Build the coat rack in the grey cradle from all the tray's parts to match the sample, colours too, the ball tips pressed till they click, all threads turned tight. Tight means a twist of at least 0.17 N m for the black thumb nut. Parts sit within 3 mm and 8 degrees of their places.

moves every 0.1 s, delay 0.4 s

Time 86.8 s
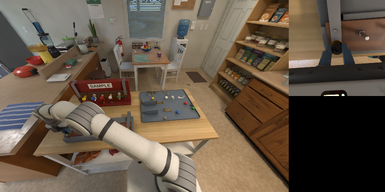C544 R365662330501600500599499511024e447573298

R500502499500563501500
R500502499500558500500
R500502499500537500500
R500502500500515500500
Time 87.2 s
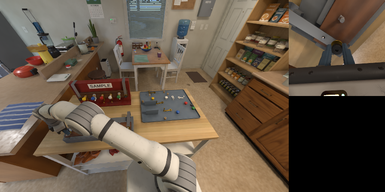C544 R366662330501600500563500422024e447573298

hold
hold
R500502500500500500510
R500502500500500500508
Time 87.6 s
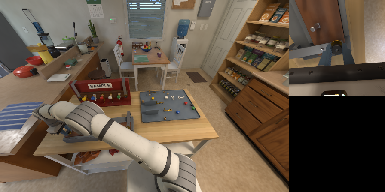C544 R366662330500600500493500400024e447573298

hold
hold
R500499500500496500500
R500499500500475500500
R500499500500453500500
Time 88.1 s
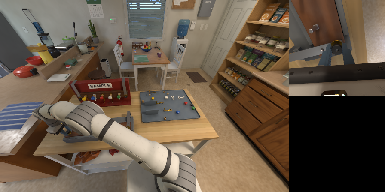C544 R366662330500600500490500401024e447573298

R500499500500441500500
R500499500500438500500
R499499500500437500500
R499499500500438500500
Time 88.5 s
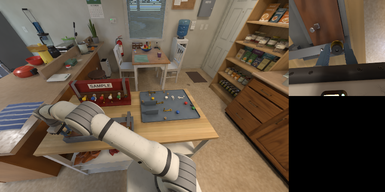C544 R366663330500600500503500400032e447573298

R500499500500438500500
R500499500500438500500
R500499500500438500500
R500500500500438500500
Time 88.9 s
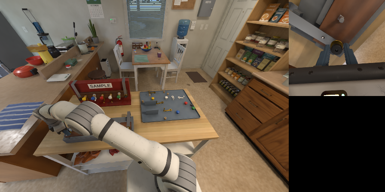C544 R366662330500600500571500429032e447573298

R500500500500438500500
R500500500501438500500
R500500499501438500500
R500499499500438500500
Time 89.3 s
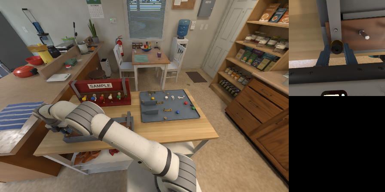C544 R365662330500600500600500510032e447573298

R500499500500438499500
R500500500500438500500
R500501499500438500500
R501500500500438500500
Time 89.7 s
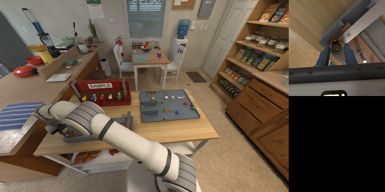C544 R365662330500600500555500583032e447573298

R501500500500438500500
R500500500500438500500
R500499500500438500500
R500499500501438500500
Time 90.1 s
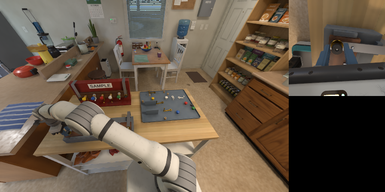C544 R365662329500600500460501592032e447573298

R500500500500438500500
R500500500500437500500
R500500500500438500500
R501500500500442500500
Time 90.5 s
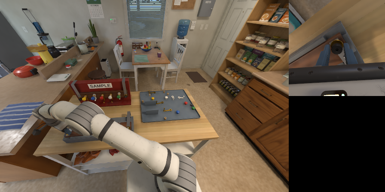C544 R366662329501600500407501538032e447573298

R501500500500462500500
R500500500
hold
hold
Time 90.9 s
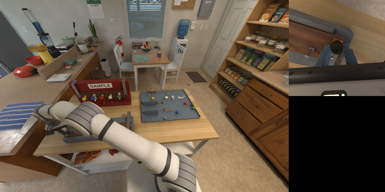C544 R366662330501600500418501443032e447573298

R500500500500500500495
hold
R500500500500500500495
R500499500500500500495
hold
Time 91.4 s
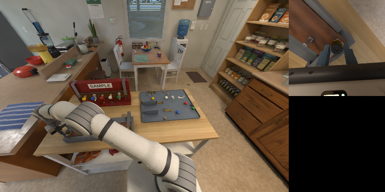C544 R366662330501600500442501419032e447573298

R500500500500500500495
R500500500500500500495
hold
R500500500500514500495
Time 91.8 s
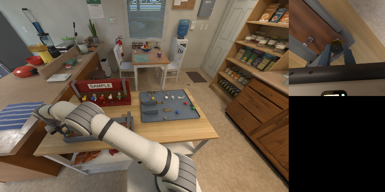C544 R366662330501600500442501419027e447573298

R500500499500537501504
R500500499500555501500
R500500499500561500500
R500500499499562500500
R500500499499562500500
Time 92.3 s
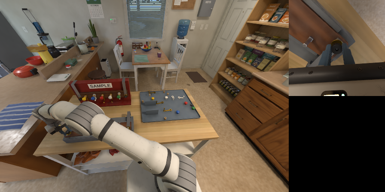C544 R366662330501600500441501419024e447573298

R500500499500562500500
R500500499500562500500
R500500499500562500500
R500500500500562500500
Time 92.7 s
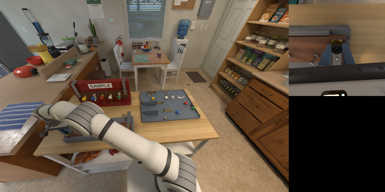C544 R366662329501600500401501483024e447573298

R500500500500562501500
R500500500500562501500
R500500500500562500500
R500500500500562500500
